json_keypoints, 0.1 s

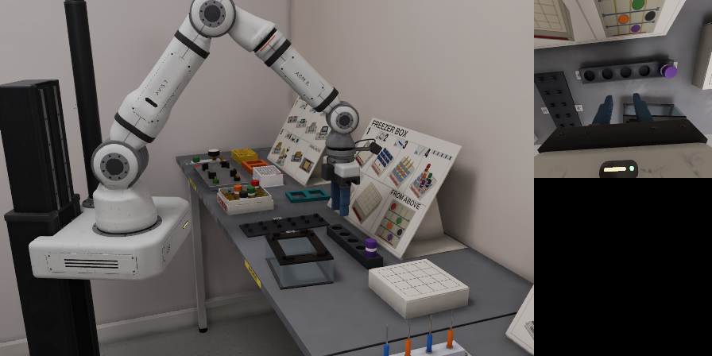R 575 74 962, -1 0 -100, 42 -91 0, 36. Base. Camera 554 -1178 1410, -12 95 -28, 99 12 -3
{"arm": {"points": [575.9, 74.2, 1082.2, 563.0, 99.9, 962.3, 586.5, 48.6, 962.1]}, "base": [0.0, 0.0, 0.000]}

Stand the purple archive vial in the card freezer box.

{"arm": {"points": [614.6, 33.8, 1083.9, 602.2, 59.0, 963.9, 625.6, 7.6, 964.0]}}
